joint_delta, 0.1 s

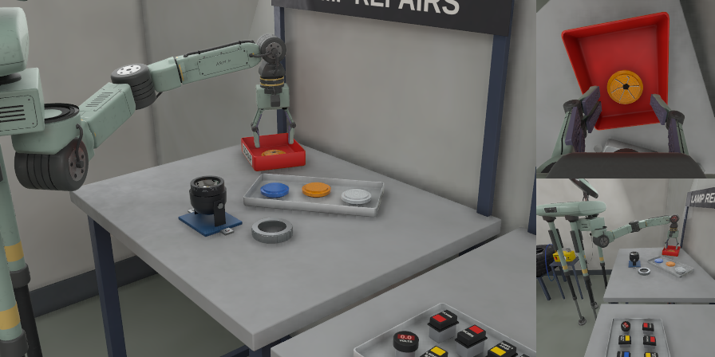R joints -60 101 85 65 -97 -99 -82, 788 292 63, 0 0 -100, 97 -22 0, 79. Torso joints 617. Base. Camera 274 -1301 615, 28 89 -37, 95 -31 -3

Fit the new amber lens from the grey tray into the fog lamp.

R512515489530486488457500 T501 B500500500
